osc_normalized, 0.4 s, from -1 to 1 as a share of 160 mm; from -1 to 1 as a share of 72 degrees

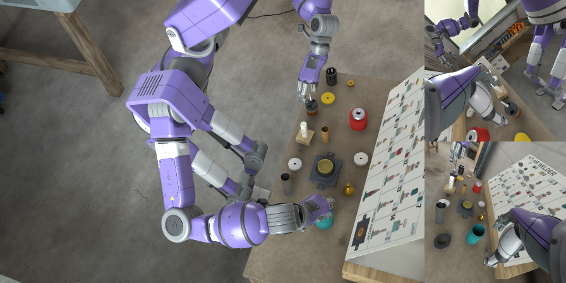R 471 -294 183, 1 0 -100, 50 87 1, 72, tips 15 3 124, 24 90 126, 7 90 126, -10 40 66. L 330 160 149, 0 -2 -100, 17 98 -2, 78, tips 15 0 125, 24 -93 126, 6 -93 125, -10 -40 66. Base. Camera 709 -817 1527, -38 42 -82, 91 35 -23

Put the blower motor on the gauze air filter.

[0.000, 0.000, 0.000, 0.000, 0.000, 0.000, -0.50, 0.000, 0.000, 0.000, 0.000, 0.000, 0.000, 0.000, 0.000, 0.000, 0.000, 0.000, 0.000, -0.002, 0.009, -0.062, 0.000, 0.000, 0.000, -0.52, 0.000, -0.036, -0.001, 0.000, 0.020, 0.000, 0.000, 0.032, 0.000, 0.000, 0.000, 0.000, 0.000, 0.000, 0.000]
